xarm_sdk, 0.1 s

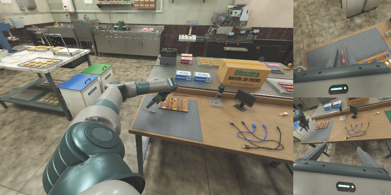R 652 -76 276, 37 69 -62, 66 -66 -34, 128. L 504 698 58, -31 48 -82, 84 54 0, 32. Camera 102 76 659, 43 69 -58, 85 -53 0
right.set_servo_cartesian([652.2, -75.8, 275.5, -151.1, -44.6, 23.9])
right.set_gripper_position(850)
left.set_servo_cartesian([504.4, 697.9, 58.0, 179.7, -34.8, 123.2])
left.set_gripper_position(211)

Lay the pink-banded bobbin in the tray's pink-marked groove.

right.set_servo_cartesian([651.8, -76.0, 275.7, -151.0, -44.7, 23.8])
left.set_servo_cartesian([504.2, 697.6, 53.0, 179.8, -34.8, 123.1])
